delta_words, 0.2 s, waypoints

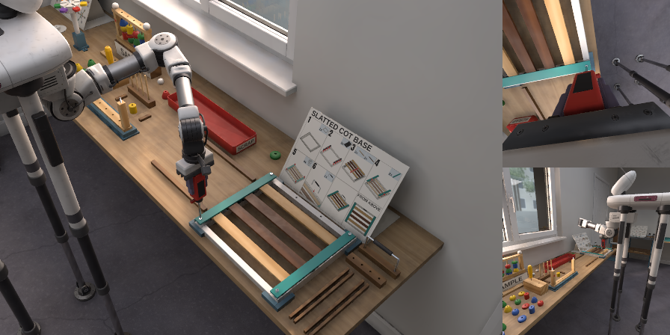R -165 1113 1110, 2 100 -2, -73 0 -68, 42. Base. Camera 1310, 0 68 73, 100 0 0

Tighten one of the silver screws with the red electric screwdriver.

R down 7 cw 1 close 10 B500500500
